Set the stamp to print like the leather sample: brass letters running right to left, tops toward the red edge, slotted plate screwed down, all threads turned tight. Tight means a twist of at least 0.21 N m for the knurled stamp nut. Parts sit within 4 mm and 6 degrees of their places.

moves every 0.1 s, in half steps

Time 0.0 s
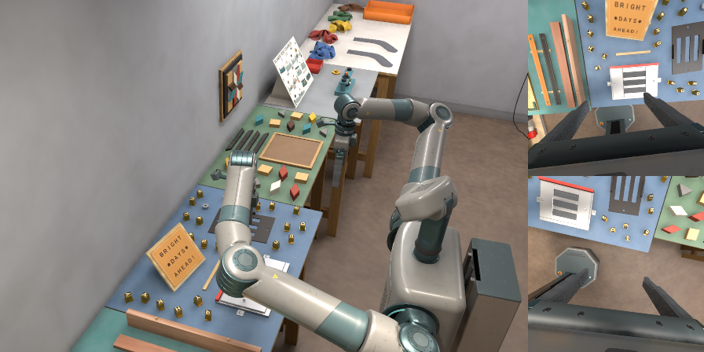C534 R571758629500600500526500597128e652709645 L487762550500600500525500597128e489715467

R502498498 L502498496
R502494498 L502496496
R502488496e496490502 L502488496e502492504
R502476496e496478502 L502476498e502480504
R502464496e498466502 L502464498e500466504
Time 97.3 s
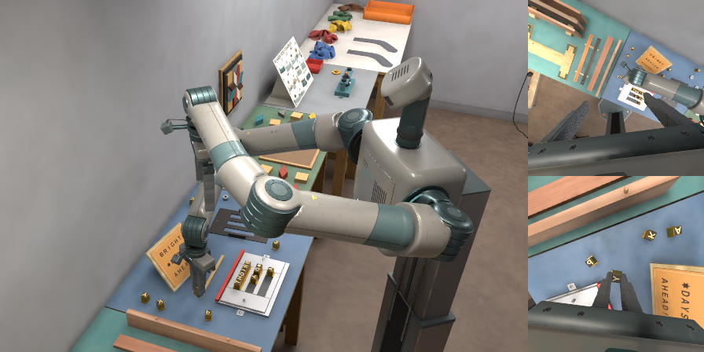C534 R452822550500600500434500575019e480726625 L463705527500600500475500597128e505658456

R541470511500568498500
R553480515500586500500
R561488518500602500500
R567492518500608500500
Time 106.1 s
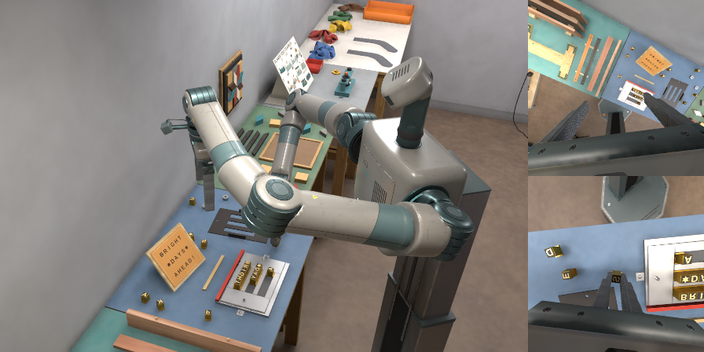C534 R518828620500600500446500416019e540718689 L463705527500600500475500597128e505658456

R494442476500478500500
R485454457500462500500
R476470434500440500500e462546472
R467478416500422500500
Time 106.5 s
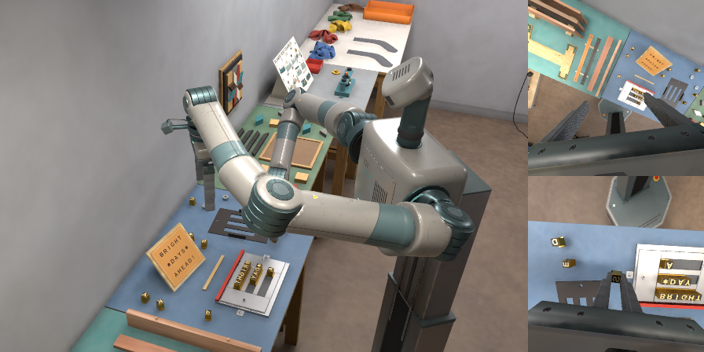C534 R516821615500600500459500409019e538719688 L463705527500600500475500597128e505658456

R462486401500410500500
R459490393500404500500
R457496391500400500500
R457498391498398502500
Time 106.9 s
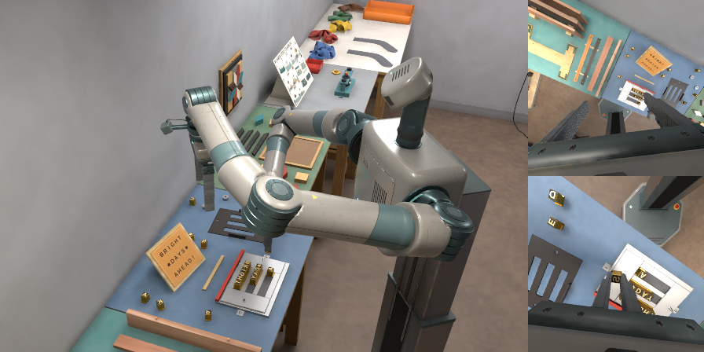C534 R508819597501600500518500402019e527734677 L463705527500600500475500597128e505658456

R457500391498398502500
R459502393498400502500e418546407
R459506395500402502500
R460508401500406500500
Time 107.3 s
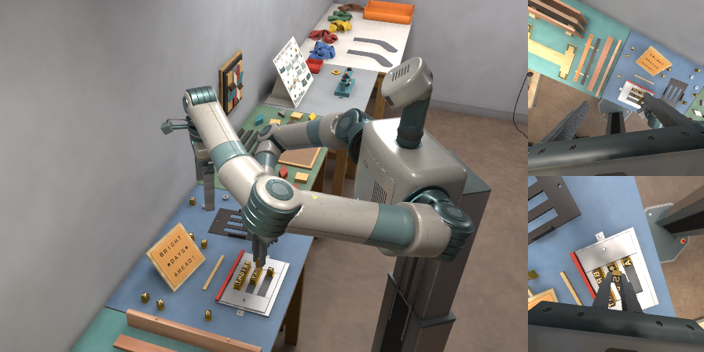C534 R502819581500600500565500424019e513743661 L463705527500600500475500597128e505658456

R467508414500420500500
R474506432500436500500
R485504455498458502500
R492502475498476502500
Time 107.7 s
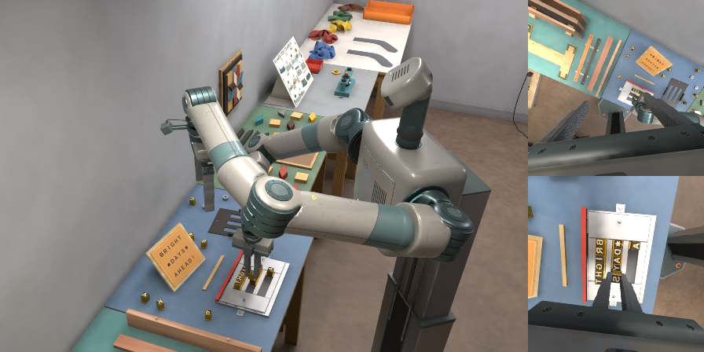C534 R496821566500600500593500464019e504747649 L463705527500600500475500597128e505658456

hold
R500498496
hold
R502496496502500500500
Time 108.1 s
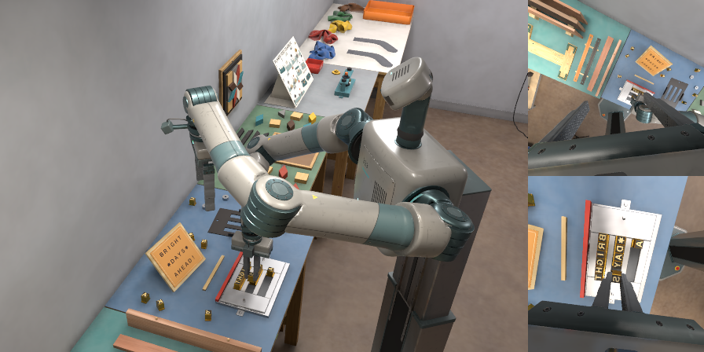C534 R495822565500600499595500468019e504747649 L463705527500600500475500597128e505658456

hold
hold
hold
R502508500
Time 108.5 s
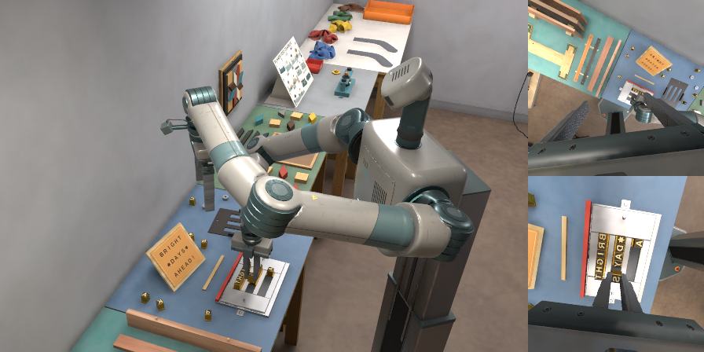C534 R495821564500600500595500468019e504747648 L463705527500600500475500597128e505658456

R502520500
R504534502
R504538502
R504534502
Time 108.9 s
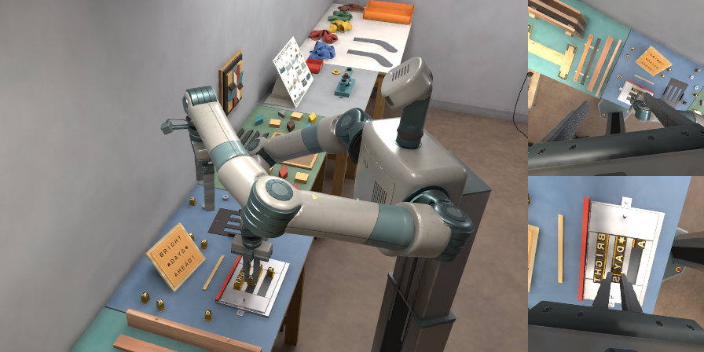C534 R495826565500600500595500468019e505749648 L463705527500600500475500597128e505658456

R504526502
R504516500
R504512500
hold
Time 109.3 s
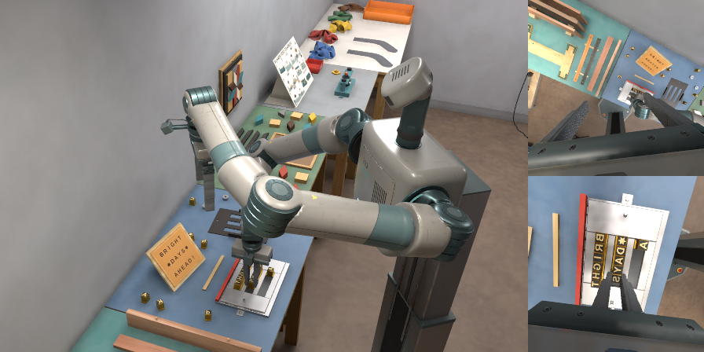C534 R495830565500600500595500468019e506750648 L463705527500600500475500597128e505658456

hold
R502498498
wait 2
R502498498500500500513
hold
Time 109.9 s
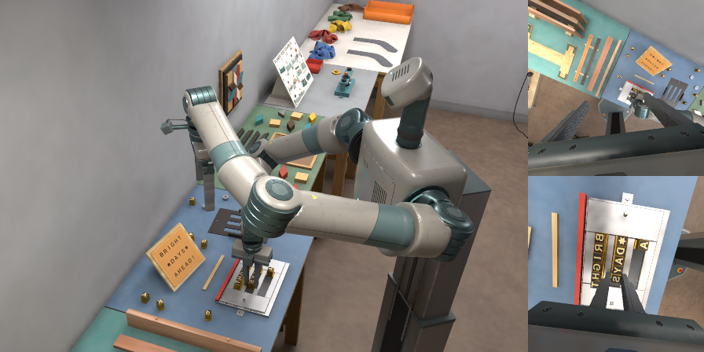C534 R495831565500600500595500468033e506750648 L463705527500600500475500597128e505658456

hold
hold
R502488498
R502470498
R502458502500498500500
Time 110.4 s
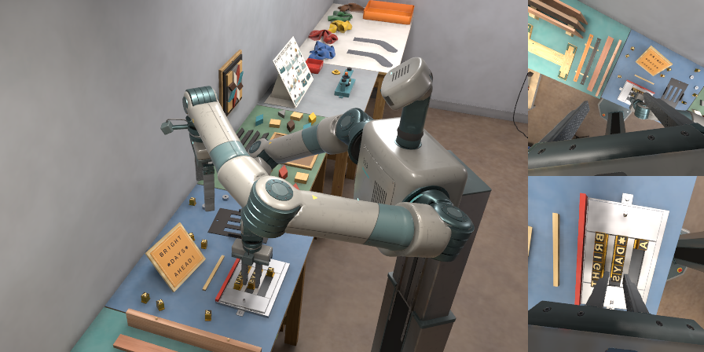C534 R495829565500600500595500468032e506750648 L463705527500600500475500597128e505658456

R500456506
R493464522500494500500
R481474543500488500500
R465482574500480500504
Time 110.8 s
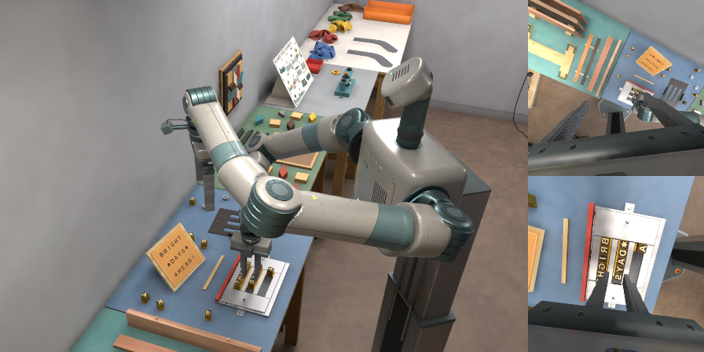C534 R494823568500600500596500471032e505745652 L463705527500600500475500597128e505658456

R447486603500472500500
R430490624500466500500
R415494635500462500500
R405498636500460500500
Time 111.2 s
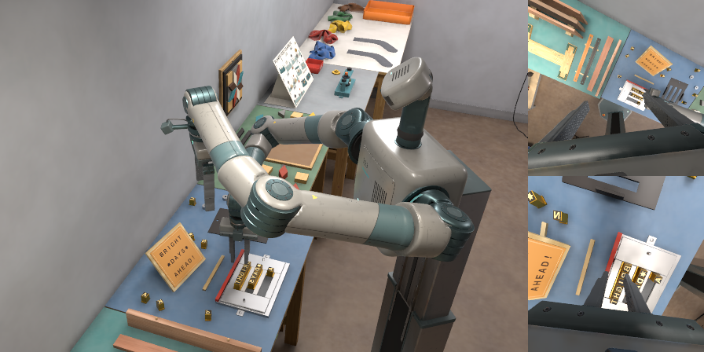C534 R485822585500600500599500486036e510733665 L463705527500600500475500597128e505658456

R395500632500458500500e517436547
R388504625500458502500e506450528
R380506619500458502500
R375510610502458502500
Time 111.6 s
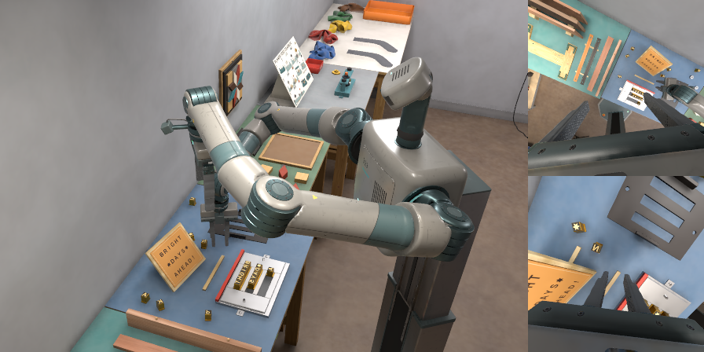C534 R463823609501600499599499513036e512724672 L463705527500600500475500597128e505658456

R373512600502460502500
R384514585502464502500
R402512564500470502500
R429510544500478502500
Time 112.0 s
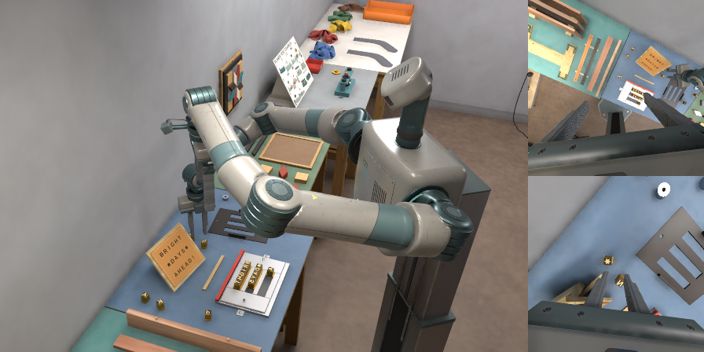C534 R443825625501600500594499534036e508724668 L463705527500600500475500597128e505658455

R458506523
R481502511502494502500
hold
hold
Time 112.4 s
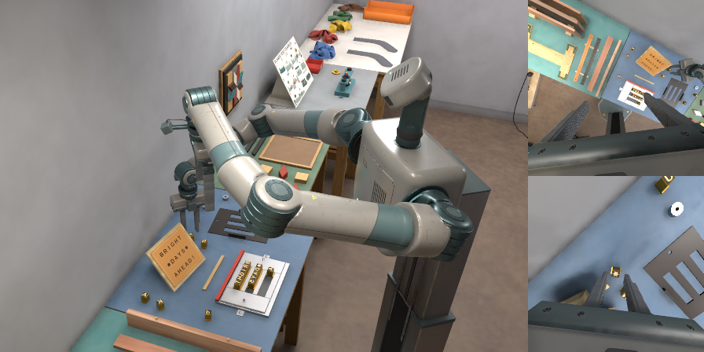C534 R437826628500600499592500540036e506725666 L463705527500600500475500597128e505658455

hold
hold
R502514498
R502528498
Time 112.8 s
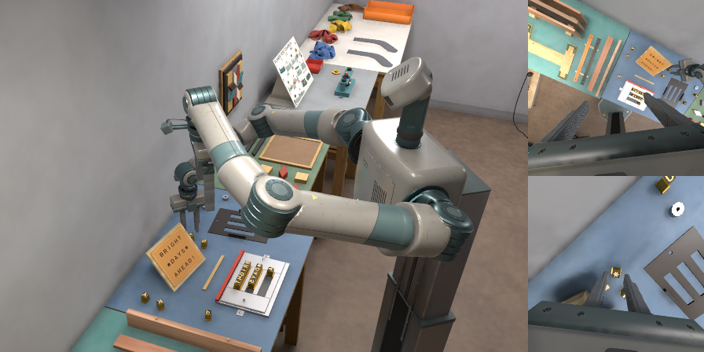C534 R437828628500600500592500540036e506725666 L463705527500600500475500597128e505658455

R502538500
R502536500
R502524500
R502510498500498500464
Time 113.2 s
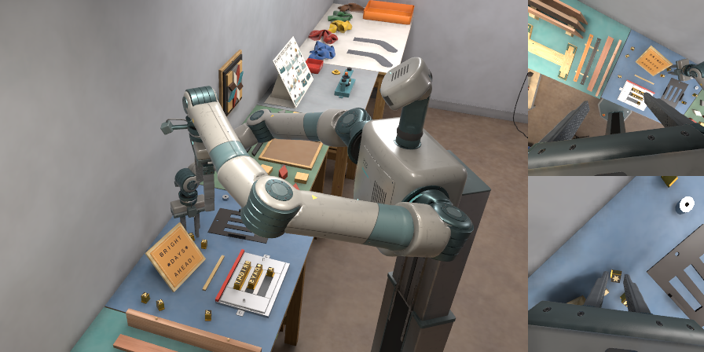C534 R437834628500600500592500540036e505728664 L463705527500600500475500597128e505658455

hold
R502498498
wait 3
R502494498
R502476498
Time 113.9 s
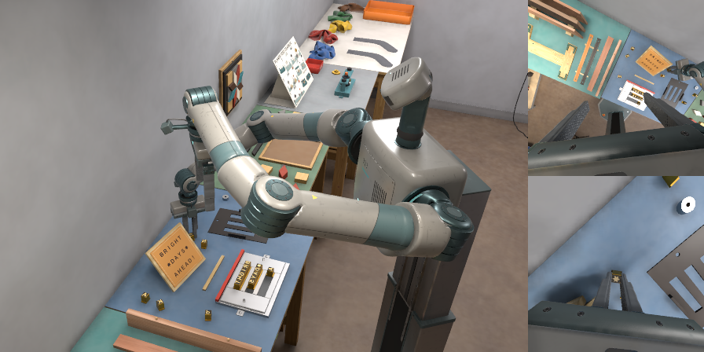C534 R436834628500600500591500540019e505728663 L463705527500600500475500597128e505658456

R502456498
R506436496500502500500
R515432491500504500500
R534440476500510500500
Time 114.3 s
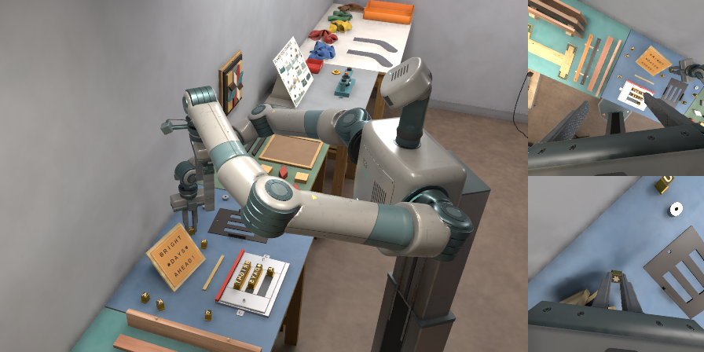C534 R437824628500600500592500539019e506724666 L463705527500600500475500597128e505658455

R557454460500516500500
R583468431500524500500
R602478408500530498500
R613486387500536498500
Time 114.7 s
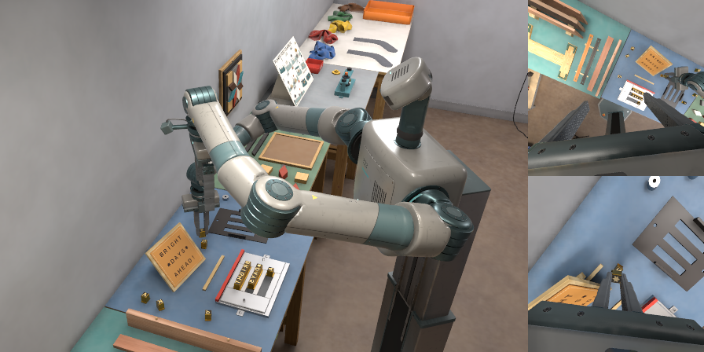C534 R451819616500600500597500526019e510722671 L463705527500600500475500597128e505658455

R614490373500540498500
R611494361500542498500e480534469
R607498357500542498500
R602500352498542500500
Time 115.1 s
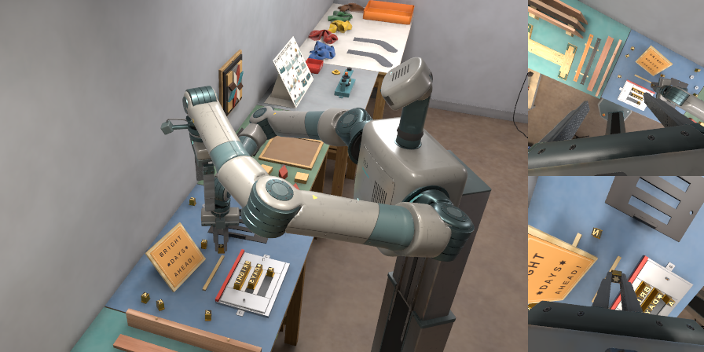C534 R470819593500600501600500502019e508727667 L463705527500600500475500597128e505658456

R598504352498542500500
R595506356498540500500
R593508364500538500500
R581506387500534500500
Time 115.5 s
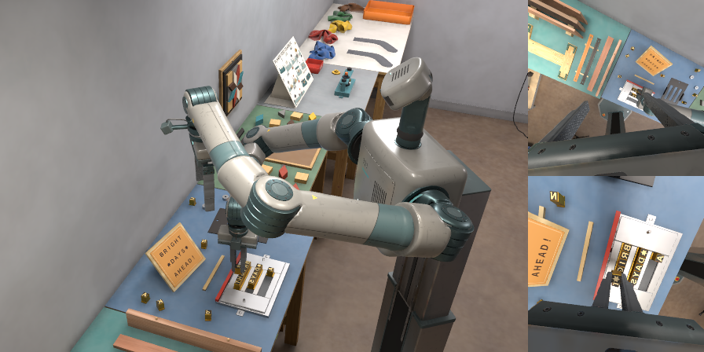C534 R484820572500600500598500481019e503740653 L463705527500600500475500597128e505658456

R568506410500526500500
R544504443500518500500
R526502468
R513500487
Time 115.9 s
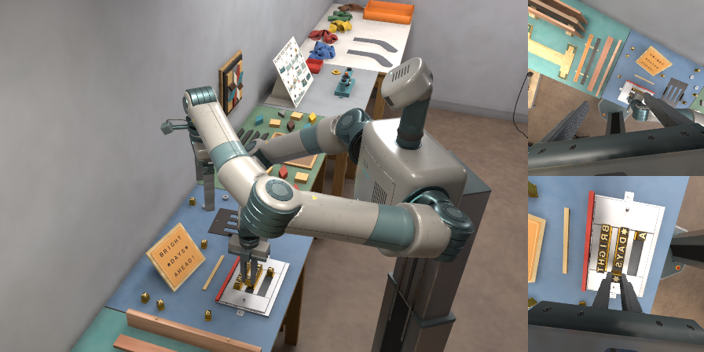C534 R493821560500600500595500468019e501748644 L463705527500600500475500597128e505658456

R506498494498502500500
hold
hold
hold
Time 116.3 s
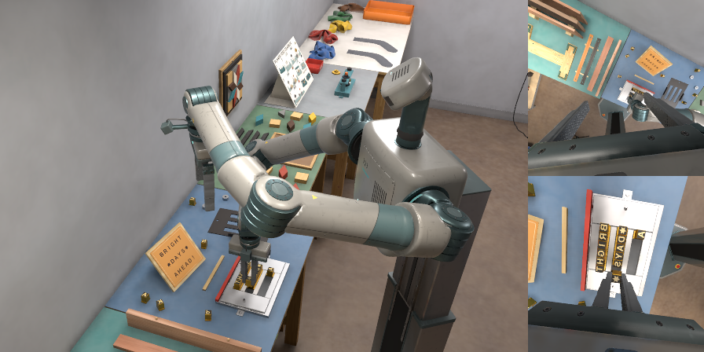C534 R493821559500600499595500468019e501748644 L463705527500600500475500597128e505658456

R502508498502500500500
R502520498
R504532500
R504538502e506508498
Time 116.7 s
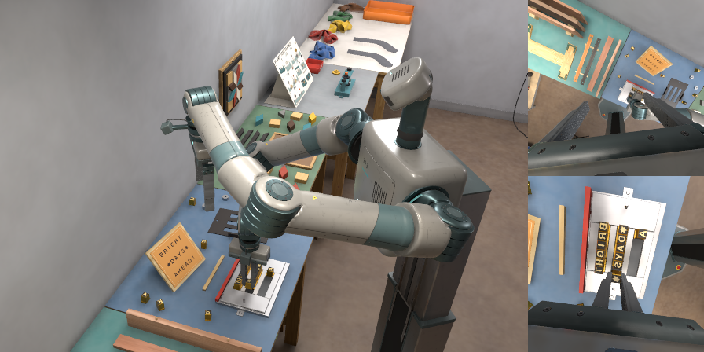C534 R493825559500600500595500468019e502749643 L463705527500600500475500597128e505658456

R504534502
R504526502
R502516500
R502510500
